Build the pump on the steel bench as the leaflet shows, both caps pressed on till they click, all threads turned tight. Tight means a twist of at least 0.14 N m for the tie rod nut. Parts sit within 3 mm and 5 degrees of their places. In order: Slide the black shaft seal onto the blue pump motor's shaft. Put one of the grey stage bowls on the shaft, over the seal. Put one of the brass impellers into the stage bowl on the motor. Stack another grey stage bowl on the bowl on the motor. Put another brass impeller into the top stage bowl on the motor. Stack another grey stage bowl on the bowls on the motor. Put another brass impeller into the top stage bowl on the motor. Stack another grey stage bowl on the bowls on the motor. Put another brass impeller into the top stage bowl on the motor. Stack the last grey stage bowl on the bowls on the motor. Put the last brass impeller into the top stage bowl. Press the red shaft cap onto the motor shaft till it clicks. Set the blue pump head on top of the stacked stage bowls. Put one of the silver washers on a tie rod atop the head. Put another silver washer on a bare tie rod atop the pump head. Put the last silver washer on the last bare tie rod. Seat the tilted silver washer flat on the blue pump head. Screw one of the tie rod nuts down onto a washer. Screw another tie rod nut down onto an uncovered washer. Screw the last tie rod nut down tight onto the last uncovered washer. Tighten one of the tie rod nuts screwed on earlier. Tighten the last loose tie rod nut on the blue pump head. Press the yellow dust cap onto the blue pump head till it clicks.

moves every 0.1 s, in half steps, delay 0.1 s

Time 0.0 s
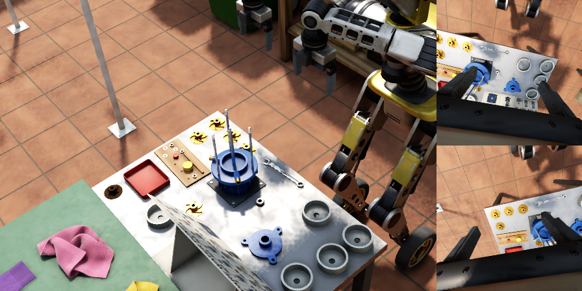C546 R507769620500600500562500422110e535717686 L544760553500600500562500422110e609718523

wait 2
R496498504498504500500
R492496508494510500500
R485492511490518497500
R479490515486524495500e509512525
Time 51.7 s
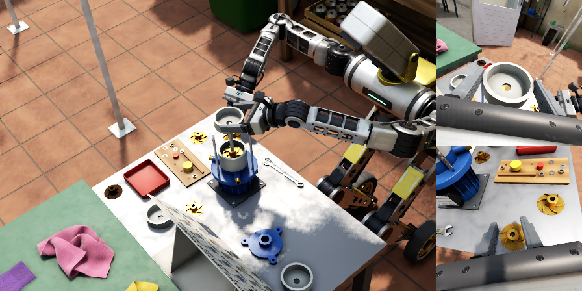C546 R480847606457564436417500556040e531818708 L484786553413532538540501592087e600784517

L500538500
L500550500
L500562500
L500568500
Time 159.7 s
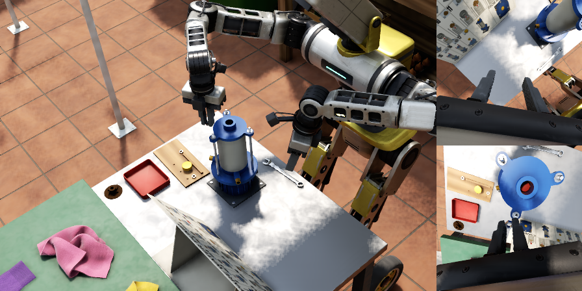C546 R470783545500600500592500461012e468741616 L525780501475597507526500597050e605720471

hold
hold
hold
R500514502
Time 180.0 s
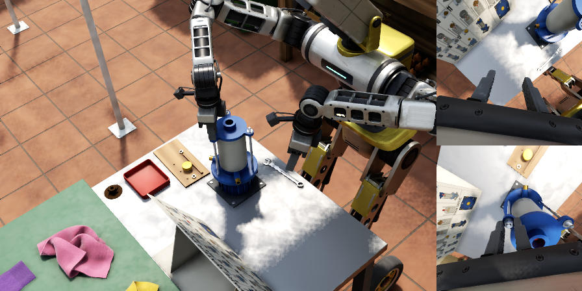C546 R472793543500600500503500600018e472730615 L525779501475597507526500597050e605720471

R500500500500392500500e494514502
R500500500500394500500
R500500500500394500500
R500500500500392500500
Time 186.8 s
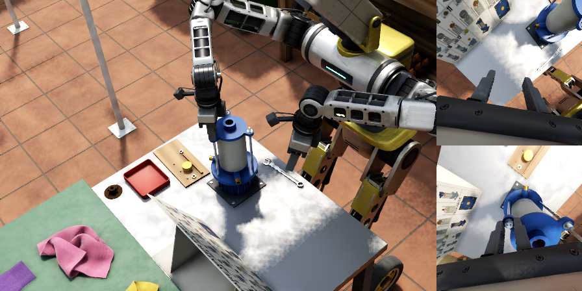C546 R472794543500600500501500600018e472730615 L525779501475597507526500597050e605720471

R500500500500394500500
R500500500500394500500e496510502
R500500500500394500500
R500500500500392500500
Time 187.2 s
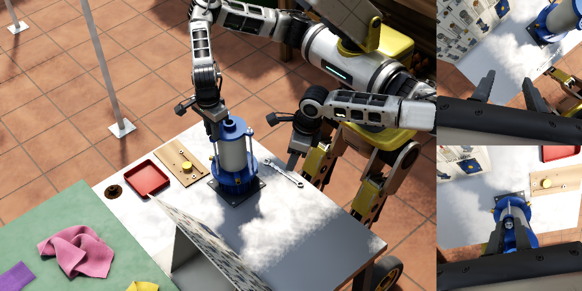C546 R472794543500600500436500577018e471733615 L525780501475597507526500597050e605720471

R500502500500392500500
R500502500500394500500
R500500500500394500500e496510500
R500500500500392500500
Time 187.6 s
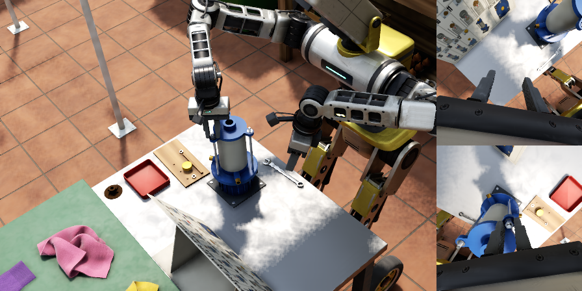C546 R472794543500600500400500497018e469737615 L525779501475597507526500597050e605720471

R500500500500392500500
R500500500500394500500
R500500500500394500500e498508500
R500500500500392500500
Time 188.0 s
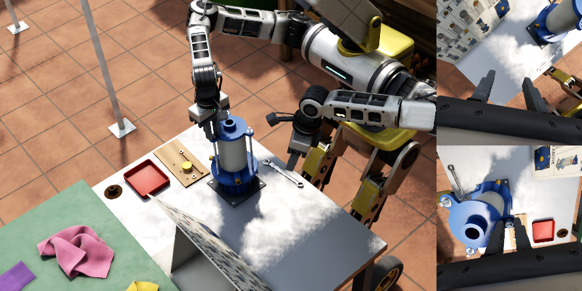C546 R472794543500600500433500426018e468740615 L525780501475597507526500597050e605720471

R500500500500392500500
R500500500500394500500
R500500500500394500500
R500500500500392500500e498506498
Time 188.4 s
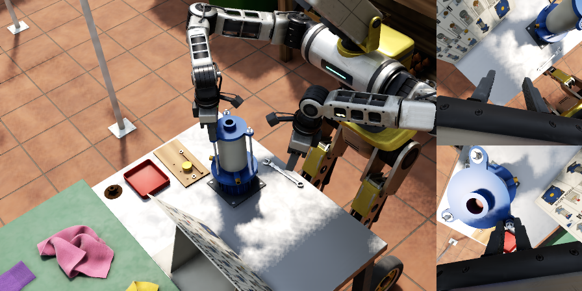C546 R472794543500600500507500400018e468743615 L525779501475597507526500597050e605720471

R500500500500392500500
R500500500500418500500
R500500500500460500500
hold
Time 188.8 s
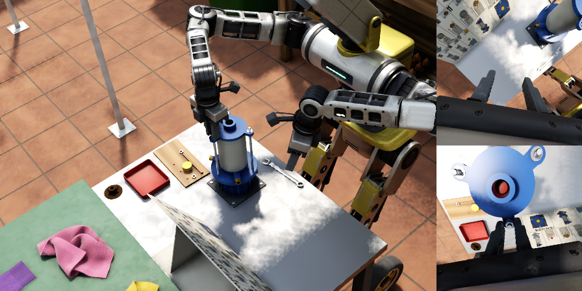C546 R472794543500600500567500426018e467744615 L525779501475597507526500597050e605720471

hold
R500500500500500500495
hold
R500500500500500500496
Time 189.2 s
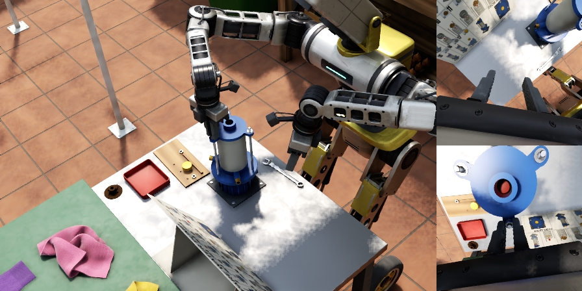C546 R472794543500600500568499427013e467745615 L525779501475597507526500597050e605720471

hold
R500500500502502500496
hold
R500500500500524500500
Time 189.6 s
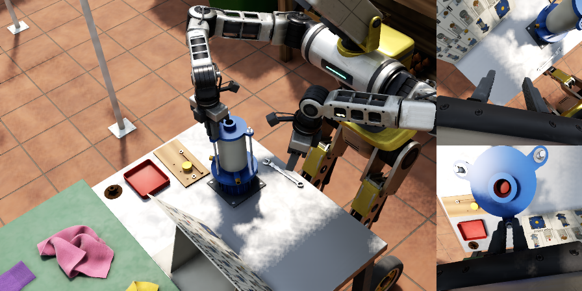C546 R472794543500600500568500427012e467745615 L525779501475597507526500597050e605720471

R500500500500566502500
R500500500500596500500e504486502
R500500500500606500500
R500500500500608500500
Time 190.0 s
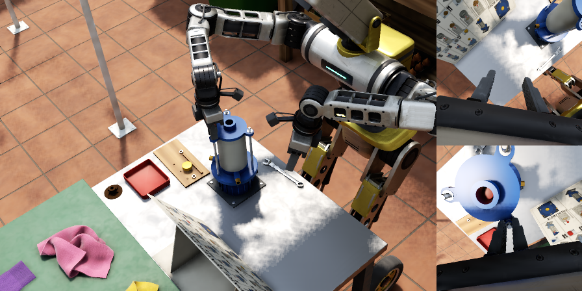C546 R472794543500600500522500402012e467743615 L525780501475597507526500597050e605720471

R500500502500606500500
R500500502500606500500
R500500502500608500500e504484502
R500500502500608500500
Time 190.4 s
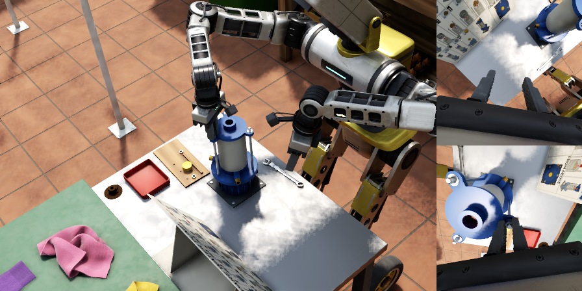C546 R472794543500600500454500411012e468741615 L525779501475597507526500597050e605720471

R500500502500606500500
R500500502500606500500
R500500502500608500500e506482500
R500500502500608500500
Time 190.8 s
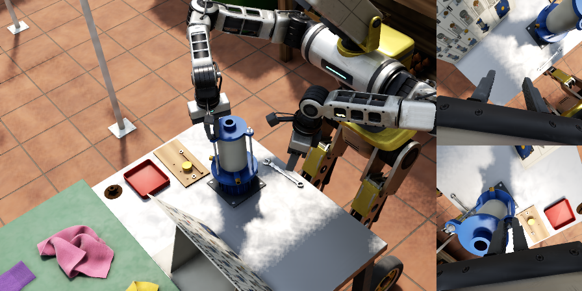C546 R472794543500600500402500482012e469739615 L525780501475597507526500597050e605720471

R500500502500608500500
R500500502502608500500
R500500502502606500500e508482498
R500500502500606500500
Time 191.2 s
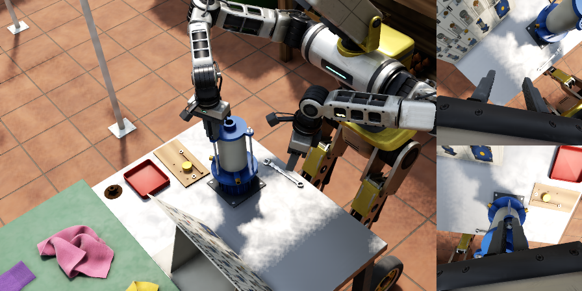C546 R472794543500600500419500559012e470735615 L525780501475597507526500597050e605720471

R500500502500608500500
R500500502500608500500
R500500502500606500500e508480498
R500502502500606500500
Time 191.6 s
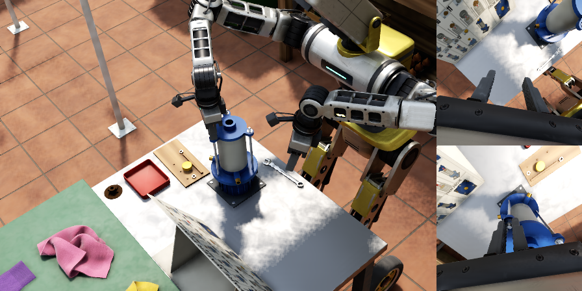C546 R472794543500600500486500599012e471732615 L525779501475597507526500597050e605720471

R500502502500608498500
R500502502500608498500
R500502502500606500500e514476495
R500502502502606500500
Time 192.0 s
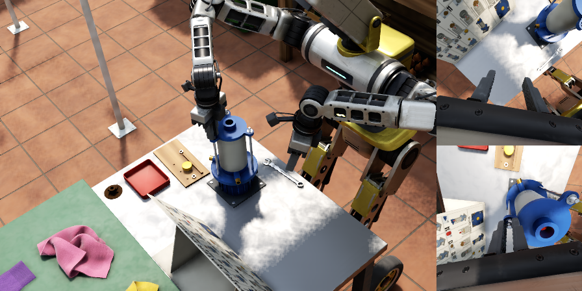C546 R472794543500600499562500579012e473728615 L525780501475597507526500597050e605720471

R500502500502608500500
R500500500500584500500
R500500500500540500500
hold
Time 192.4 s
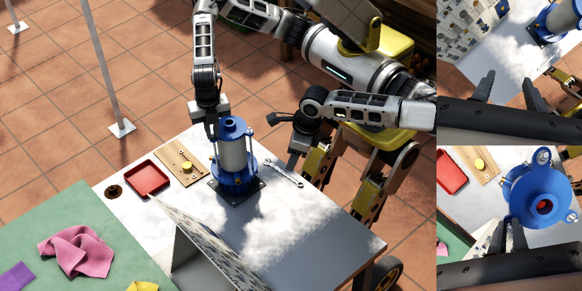C546 R472794543500600500596500526012e476723614 L525779501475597507526500597050e605720471

hold
R500500500500500500510
R500500500500500500506
R500500500500492500500
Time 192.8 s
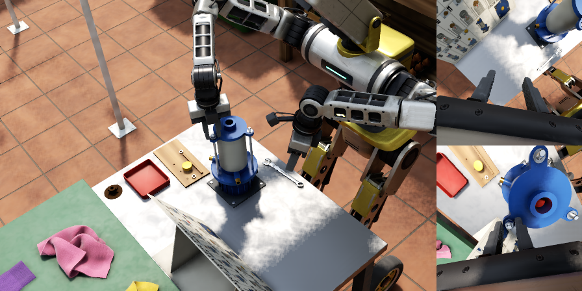C546 R472794543500600500598500522020e476723613 L525779501475597507526500597050e605720471

R500500500500456500500
R500500500500418500500
R500502500500400500500
R500500500500396500500
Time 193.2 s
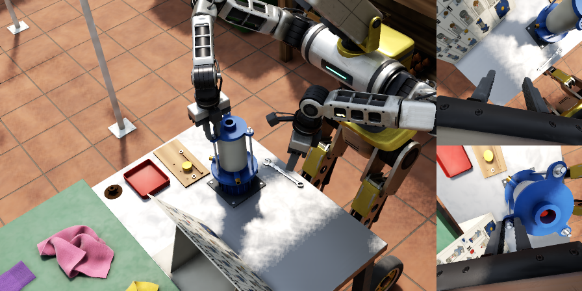C546 R472794543500600500580500559018e475725614 L525779501475597507526500597050e605720471

R500500500500396500500e492514504
R500500500500396500500
R500500500500394500500
R500500500500396500500
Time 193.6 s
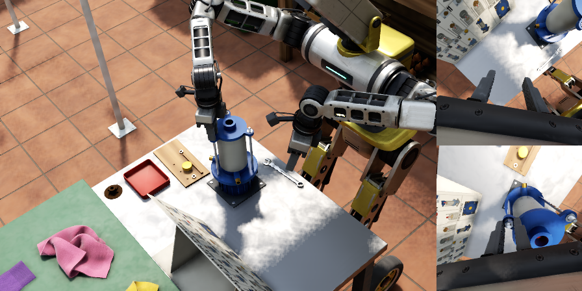C546 R472794543500600500515500599018e473729615 L525779501475597507526500597050e605720471

R500500500500396500500
R500500500500396500500e494512502
R500500500500396500500
R500500500500396500500
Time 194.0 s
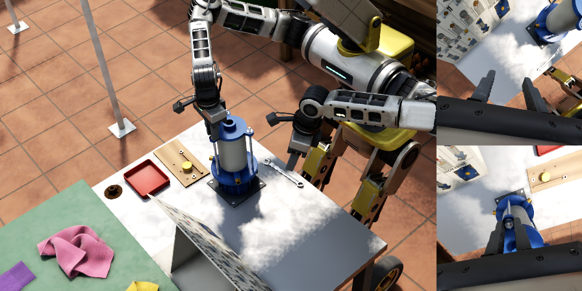C546 R472794543500600500441500580018e471733615 L525779501475597507526500597050e605720471

R500502500500396500500
R500500500498396500500
R500500500500396500500e498508502
R500500500500402500500
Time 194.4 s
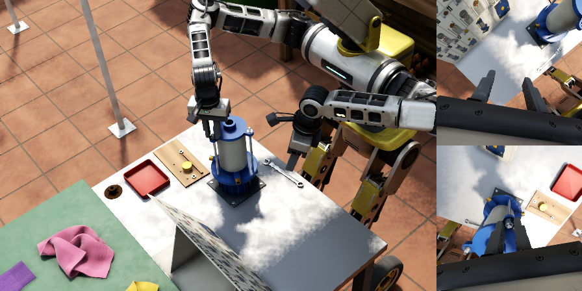C546 R472794543500600500401500515018e469737615 L525780501475597507526500597050e605720471

R500500498500438500500
R500500500500478500500
hold
R500500500500500500495
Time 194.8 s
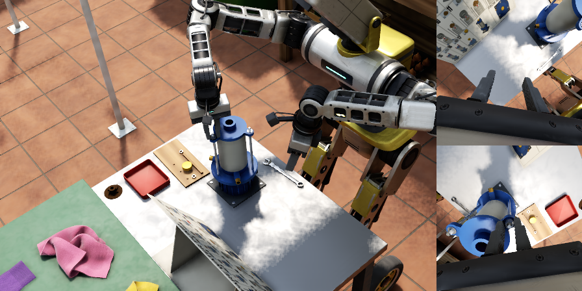C546 R472794543500600500403500477018e469738615 L525779501475597507526500597050e605720471

hold
R500500500500502500496
hold
R500500500500506500496
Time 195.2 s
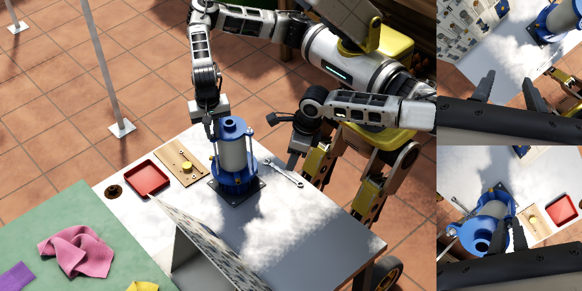C546 R472794543500600500402500478012e469738615 L525779501475597507526500597050e605720471

R500500500500542500500
R500500500500580500500
R500500500500598500500
R500500500500600500500e506482500
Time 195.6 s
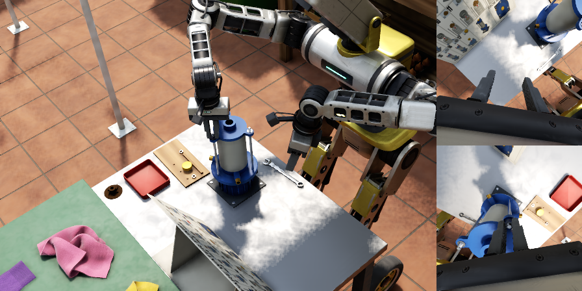C546 R472794543500600500402500518012e469737615 L525779501475597507526500597050e605720471

R500500500500600500500
R500500500500602500500
R500500502500602500500
R500500502500600500500e508482498
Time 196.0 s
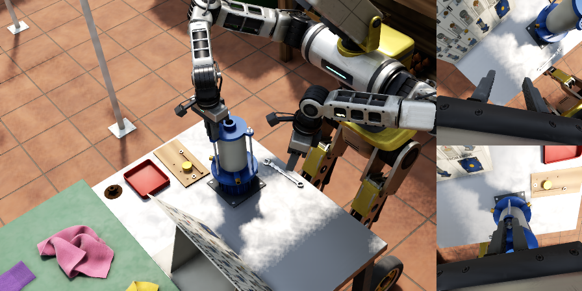C546 R472794543500600500441500581012e470734615 L525779501475597507526500597050e605720471

R500500502500600500500
R500500502500602500500
R500500502500602500500
R500500502500600500500
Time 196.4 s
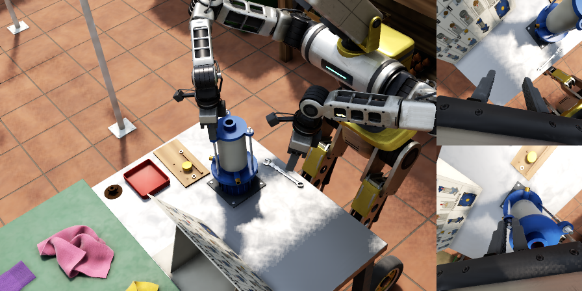C546 R472794543500600500513500599012e472731615 L525780501475597507526500597050e605720471

R500500502500600500500e512478497
R500500502500602498500
R500500502500602498500
R500500502500594500500
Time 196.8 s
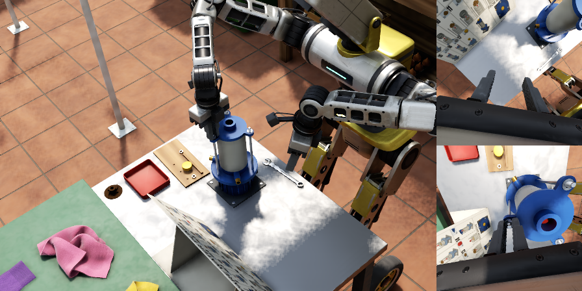C546 R472794543500600499578500563012e474727614 L525780501475597507526500597050e605720471

R500500502502558500500
R500500502502522500500
hold
hold
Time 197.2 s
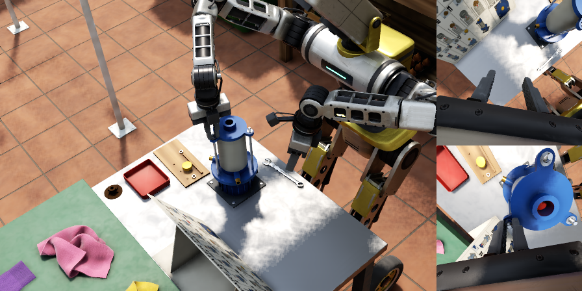C546 R472794543500600500595500531012e475724614 L525779501475597507526500597050e605720471

R500500502500498500510
R500500502500498500506
hold
hold
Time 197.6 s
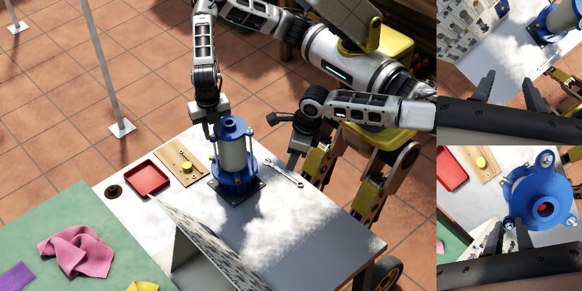C546 R472794543500600500595500531018e475724614 L525779501475597507526500597050e605720471

R500498500
R500484500
R500466500500498500500
R498446502500492500500
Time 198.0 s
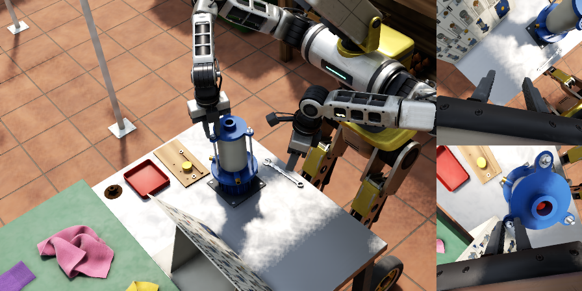C546 R472792543500600500595500532018e476724614 L525779501475597507526500597050e605720471

R494436506500482500500
R485446511500460500500
R479466517500440500500
R475476521500426500500e495506518
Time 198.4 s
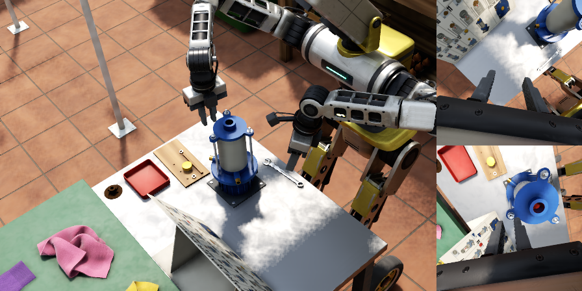C546 R470780545500600500585500552018e477722617 L525779501475597507526500597050e605720471

R473480522502422500500
R468488526500420502500
R464500530500420500500
R458512538500420500500
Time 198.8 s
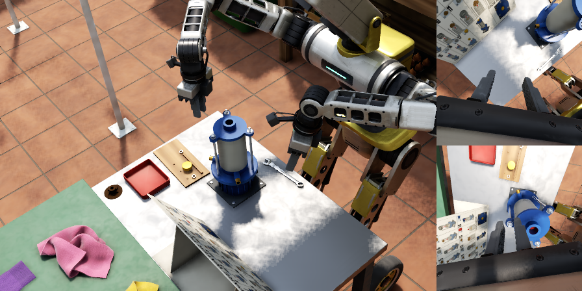C546 R463777551500600500542500591018e475724621 L525779501475597507526500597050e605720471

R451526545500420500500
R445544553500420500500
R440558559500420502500
R442566559500420502500e491540546
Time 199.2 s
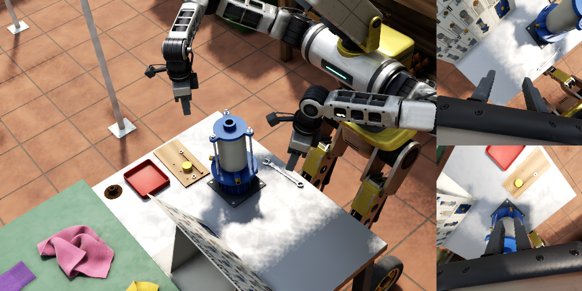C546 R452784561501600500484500599018e472732629 L525779501475597507526500597050e605720471

R449574557500422500500e496538542
R457582554500426500500
R465588550500430502500
R475594545500434502500
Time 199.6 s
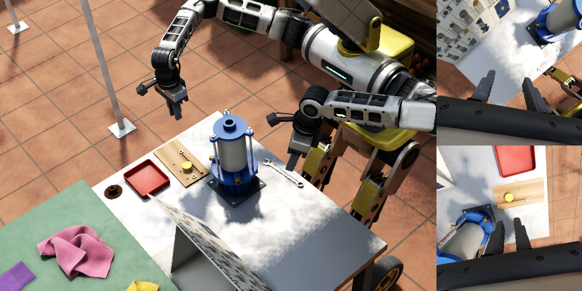C546 R442801573500600500433500574018e470742638 L525780501475597507526500597050e605720471

R484598541500438500500
R490600537500440500500
R494600536500442502500
R496602536500444502500e499530510
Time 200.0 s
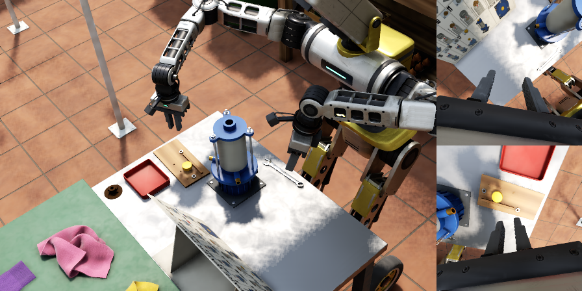C546 R438822582500600500407500536018e470751644 L525779501475597507526500597050e605720471

R494600534500446500500
R494592532500450500500
R496580528500456500500
R497558520498466500500
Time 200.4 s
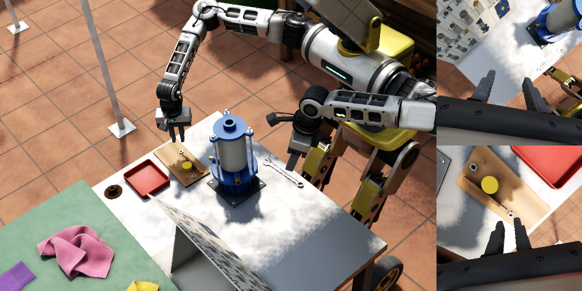C546 R437843589500600500400500498018e470758646 L525779501475597507526500597050e605720471

R497536512498478500500
R498518506
hold
hold
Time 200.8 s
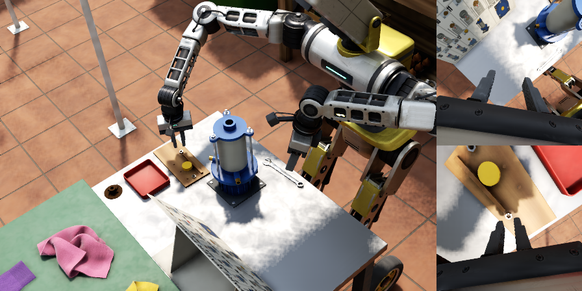C546 R437850592500600500401500484018e470762646 L525779501475597507526500597050e605720471

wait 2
R502514500
R502528498500502500500
R502530500500504500500
R500526500
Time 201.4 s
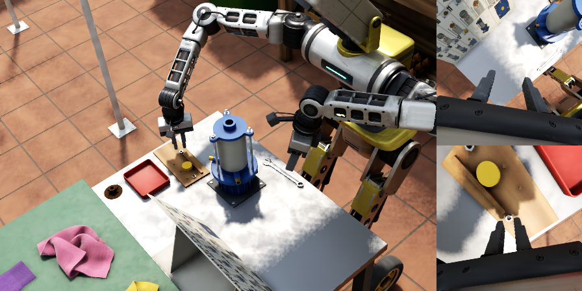C546 R437853592500600500401500485018e470763645 L525779501475597507526500597050e605720471

R500520500
R500514500
R500508500
R500504500502502500495
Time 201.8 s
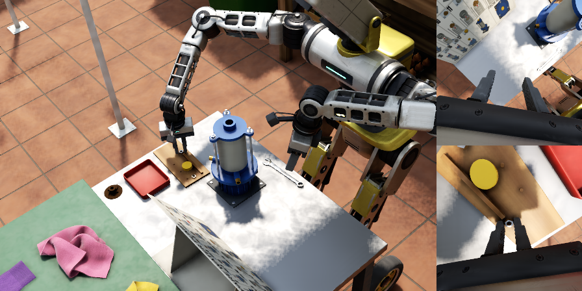C546 R437857592500600500401500486018e469765644 L525779501475597507526500597050e605720471

hold
R500500500500500500496
hold
R500500502500500500496
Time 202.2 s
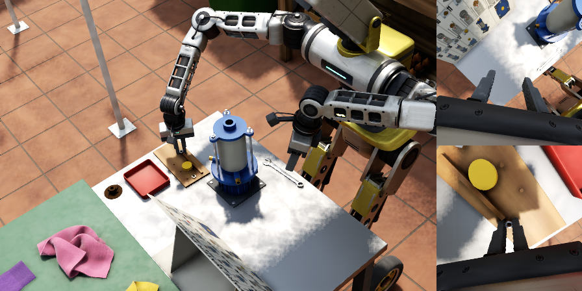C546 R437858591500600500401500487012e469765643 L525779501475597507526500597050e605720471

hold
R500496500
R500482500
R500464500
R502438498500494500500e507472518 Le500500500
